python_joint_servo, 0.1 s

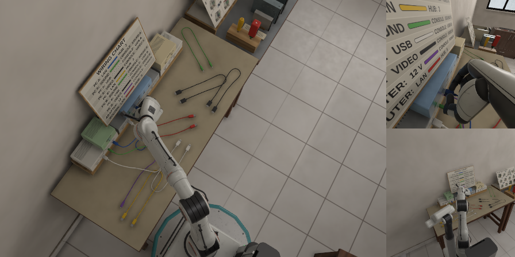R joints 28 14 96 -47 40 83, 666 -376 121, 46 1 -89, 4 -100 1, 0, tips 24 51 154, 26 80 157, 9 64 89, -14 61 79, -31 59 72. Torso joints 375. Base. Camera 135 172 1973, 13 -31 -94, -85 -52 6
arm.servo_j([0.488, 0.251, 1.672, -0.827, 0.691, 1.457])
arm.gripper.move(0.000)
arm.move_thumb(0.024, 0.051, 0.154)
arm.move_index(0.026, 0.080, 0.157)
arm.move_middle(0.009, 0.064, 0.089)
arm.move_ring(-0.014, 0.061, 0.079)
arm.move_little(-0.031, 0.059, 0.072)
torso.move(0.375)
base.move(0.000, 0.000, 0.000)

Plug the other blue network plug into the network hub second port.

arm.servo_j([0.488, 0.254, 1.669, -0.823, 0.689, 1.449])
arm.move_thumb(0.027, 0.067, 0.147)
arm.move_index(0.029, 0.064, 0.148)
arm.move_ring(-0.015, 0.061, 0.080)
